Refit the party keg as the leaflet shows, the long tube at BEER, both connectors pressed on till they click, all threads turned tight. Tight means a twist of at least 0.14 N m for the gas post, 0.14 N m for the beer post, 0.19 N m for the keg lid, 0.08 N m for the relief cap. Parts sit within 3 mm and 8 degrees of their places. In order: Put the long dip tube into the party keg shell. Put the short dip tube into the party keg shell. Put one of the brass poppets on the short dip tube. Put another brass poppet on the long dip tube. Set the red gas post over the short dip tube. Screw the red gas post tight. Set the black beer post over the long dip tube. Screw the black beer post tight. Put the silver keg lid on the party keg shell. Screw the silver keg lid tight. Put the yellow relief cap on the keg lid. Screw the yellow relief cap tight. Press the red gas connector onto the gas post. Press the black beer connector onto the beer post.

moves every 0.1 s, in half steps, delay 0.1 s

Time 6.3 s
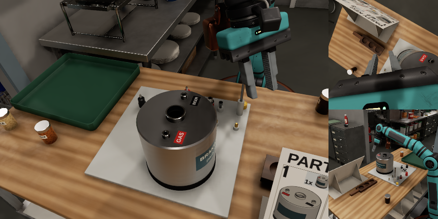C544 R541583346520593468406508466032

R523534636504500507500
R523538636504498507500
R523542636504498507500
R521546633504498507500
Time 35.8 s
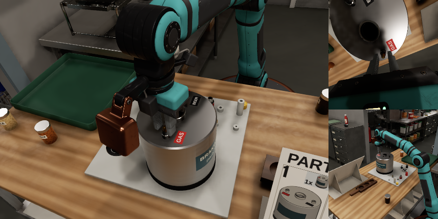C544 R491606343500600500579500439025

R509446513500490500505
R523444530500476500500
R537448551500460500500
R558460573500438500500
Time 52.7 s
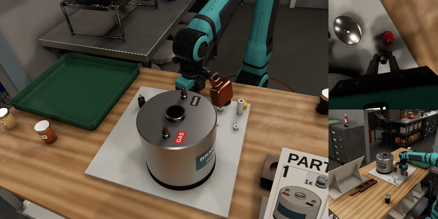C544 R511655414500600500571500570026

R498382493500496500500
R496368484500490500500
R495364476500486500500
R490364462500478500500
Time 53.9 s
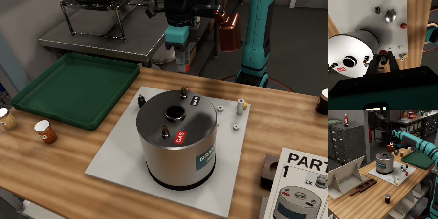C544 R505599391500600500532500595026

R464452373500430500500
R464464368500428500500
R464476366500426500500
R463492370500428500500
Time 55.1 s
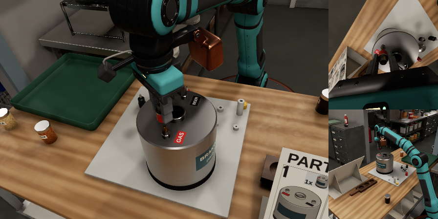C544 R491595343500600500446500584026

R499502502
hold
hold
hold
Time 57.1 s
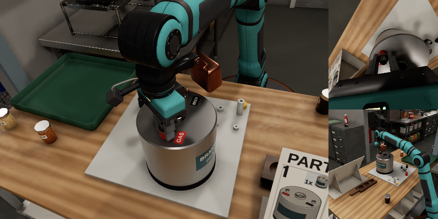C544 R491609343500600500446500584026

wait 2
R501498502500528500500
R501498502500558500500
R501498502498594499500
R501498502498616499500
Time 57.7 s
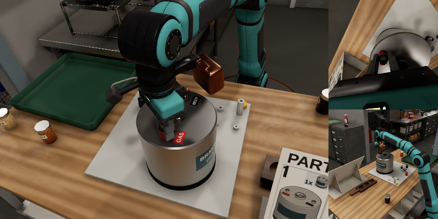C544 R491609343500600500457500590026

R502498501498628499500
R502498501500634500500
R502498501500634500500
R502498501498636499500
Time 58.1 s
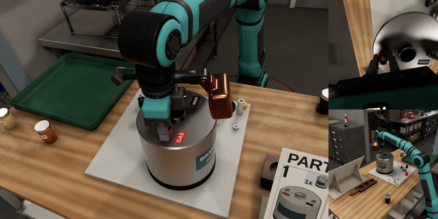C544 R491609343500600500533500594026

R501498502498636499500
R501498502498636499500
R501498502500636500500
R502498501500636500500
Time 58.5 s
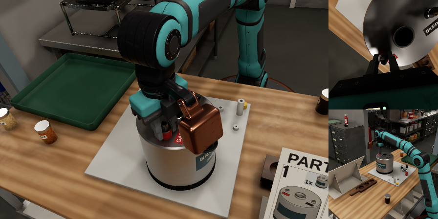C544 R491609343500600500585500552026

R502498501500636500500
R502498501499636502500
R501498502499636502500
R501498502500636500500
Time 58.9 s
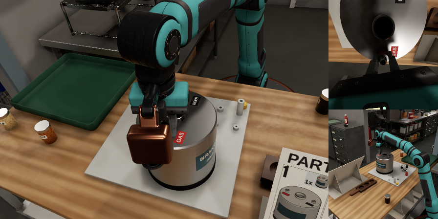C544 R491609343500600500597500477026

R501498502500634500500
R501498502500634500500
R501498502500636500500
R501498502500636500500
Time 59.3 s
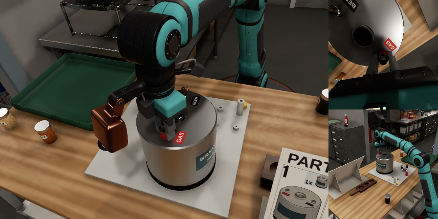C544 R491609343500600500554500416026

R501498502500636500500
R501498502500636500500
R501498502500636500500
R501498502500636500500
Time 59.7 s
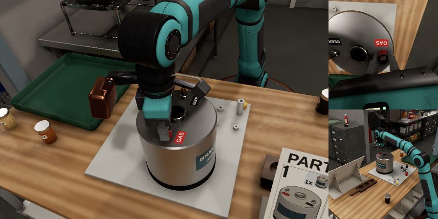C544 R491609343500600500479500402026

R501498502500636500500
R501498502500636500500
R501498502500636500500
R501498502500630500500
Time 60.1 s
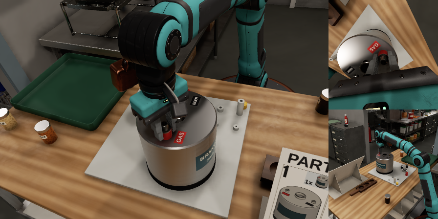C544 R491609343500600500416500445026

R501498502500608500500
R501498502500578500512
R501498502500546500500
hold
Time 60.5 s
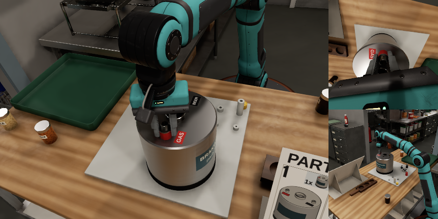C544 R491609343500600500400500507035

hold
R499498502500496500500
R500498500500470500500
R500498500500438500500
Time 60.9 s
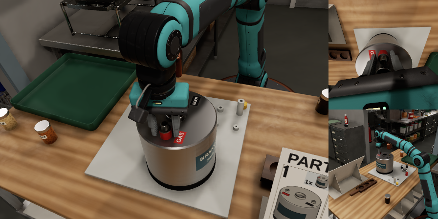C544 R491609343500600500401500516038

R502498501500404500500
R501498502500380500500
R501496502500366500500
R501496502500360500500
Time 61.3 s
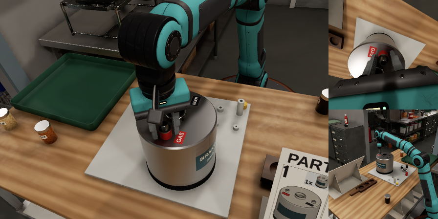C544 R491610343500600500404500472038

R501498502500358500500
R501498502500358500500
R501498502498358501500
R501496502498358501500
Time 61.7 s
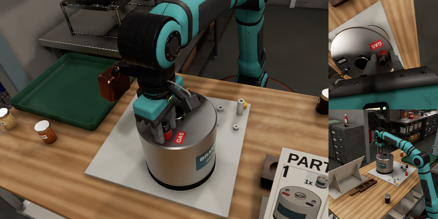C544 R491610343500600501454501411038

R501496502498358501500
R501498502500360500500
R499498502500360500500
R499498502500360500500
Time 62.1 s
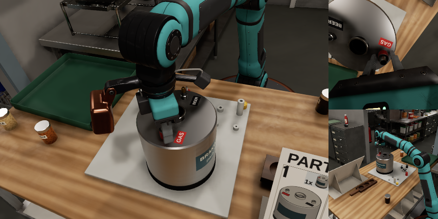C544 R491609343500600500533500406038

R499496502500358500500
R501496502500358500500
R501498502500358500500
R501498502500358500500
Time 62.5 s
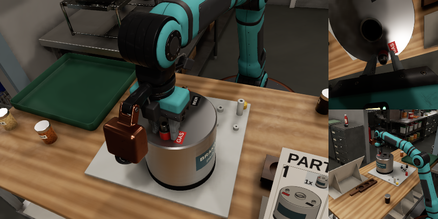C544 R491609343500600500591500459038

R501498502500358500500
R501498502500360500500
R501498502500360500500
R499498502500360500500
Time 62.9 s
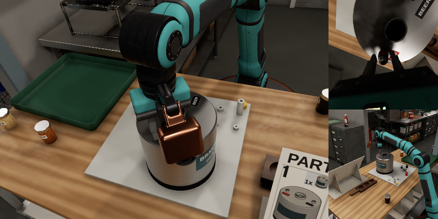C544 R491610343499600500593501537038

R499496502501358498500
R499496502501362498500
R501498502500386500500
R501498502500418500500
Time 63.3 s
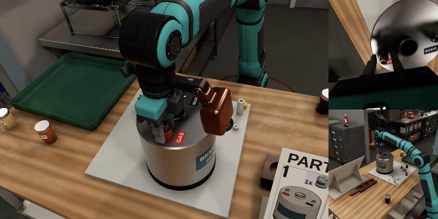C544 R491609343500600500529500596038

R501498502500454500500
hold
hold
R502496501500498500462
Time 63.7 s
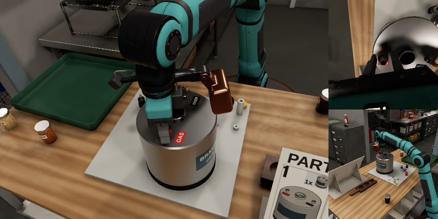C544 R491610343500600500501500600038

R501496502500500500500
hold
hold
hold
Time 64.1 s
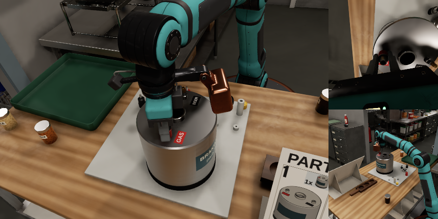C544 R491609343500600500501500600026

hold
R501498502500530500500
R501498502500562500500
R501498502500598500500
R501498502500620500500
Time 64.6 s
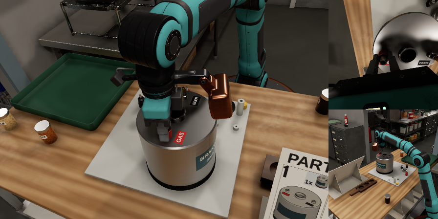C544 R491609343500600500520500598026

R501498502500634500500
R501498502500640500500
R502498501500642500500
R502498501500642500500
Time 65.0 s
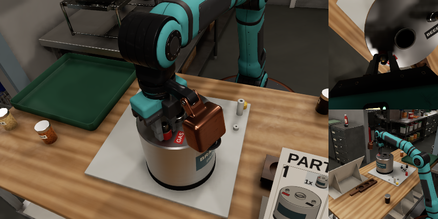C544 R491610343500600500587500549026

R502498501500642500500
R501498502500640500500
R501498502500640500500
R501498502500640500500
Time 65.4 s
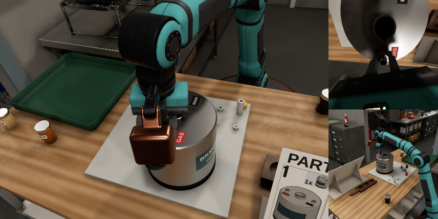C544 R491610343500600500598500480026

R501498502500642500500
R501498502500642500500
R501498502500642500500
R501498502500642500500
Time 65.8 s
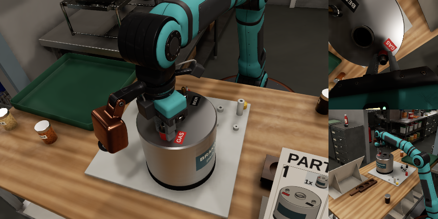C544 R491610343500600500554500416026

R501498502500642500500
R501498502500642500500
R501498502500642500500
R501498502500642500500
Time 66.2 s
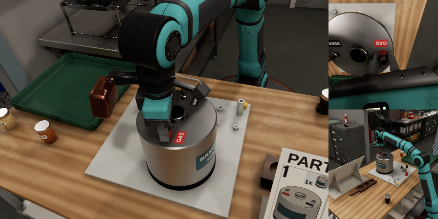C544 R491610343500600500475500403026

R501498502500642500500
R501498502500640500500
R501498502500640500500
R501498502500636500500
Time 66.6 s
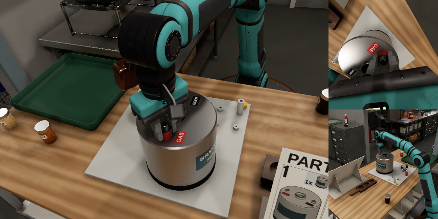C544 R491610343500600500413500451026

R501498502500614500500
R501498502500584500512
R501498502500548500500
hold
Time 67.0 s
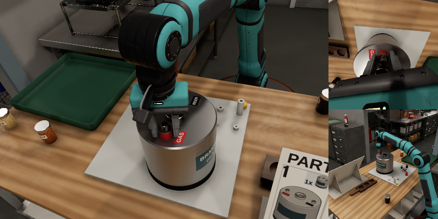C544 R491610343500600500401500511038

hold
R500498500500496500500
R499496502500470500500
R499496502500438500500
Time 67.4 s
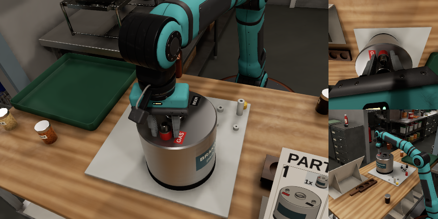C544 R491610343500600500401500513038

R501496502500404500500
R501498502500380500500
R501498502500366500500
R501498502499360502500
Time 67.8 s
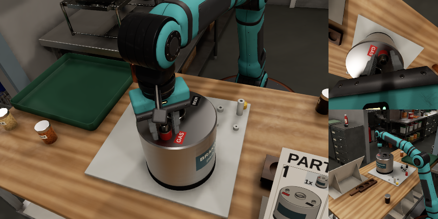C544 R491610343500600500411500454038

R501498502499358502500
R501498502499358502500
R501498502500358500500
R502498501500358500500
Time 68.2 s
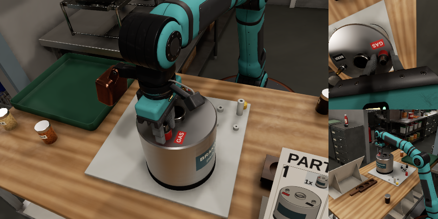C544 R491610343500600500473500404038

R502496501500358500500
R501496502498358499500
R499496502498360499500
R499498502498360499500
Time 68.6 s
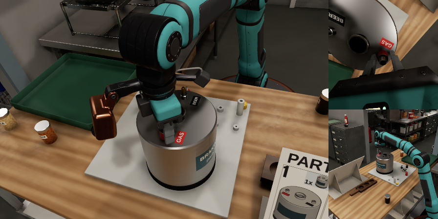C544 R491610343500600500542500409038

R499498502500360500500
R501498502500358500500
R501498502500358500500
R501496502500358500500
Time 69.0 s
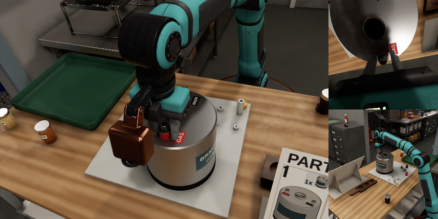C544 R491610343500600500595500468038

R501496502500358500500
R501496502500358500500
R501498502500360500500
R499498502500360500500
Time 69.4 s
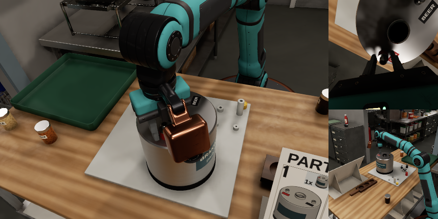C544 R491610343499600500588500547038

R499498502500360500500
R499498502500362500500
R501498502500386500500
R501498502500418500500
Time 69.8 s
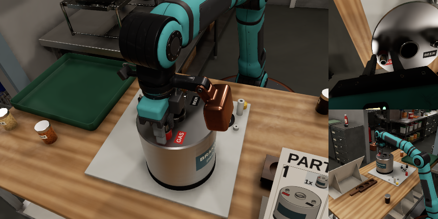C544 R491610343499600499521501598038

R501496502501454498500
hold
hold
R501498502500498500462
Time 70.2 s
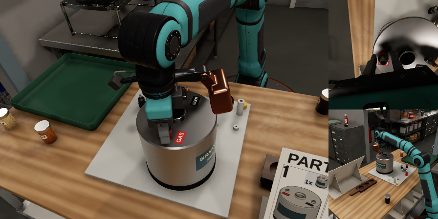C544 R491610343500600500501500600038

hold
hold
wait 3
R501498502500530500500
R501498502500562500500
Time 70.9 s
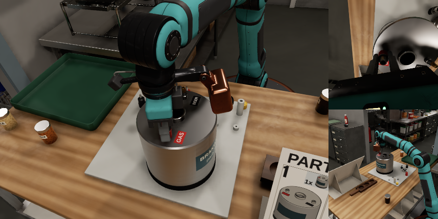C544 R491610343500600500500500600026

R501498502500600500500
R501498502500622500500
R501498502500634500500
R501498502500638500500
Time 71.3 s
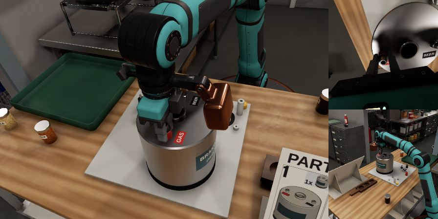C544 R491610343500600500553500585026

R501498502500640500500
R501498502500642500500
R501498502500642500500
R501498502500642500500
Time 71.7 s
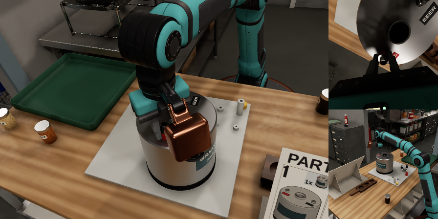C544 R491610343500600500595500531026

R501498502500642500500
R501498502500642500500
R501498502500642500500
R501498502500640500500
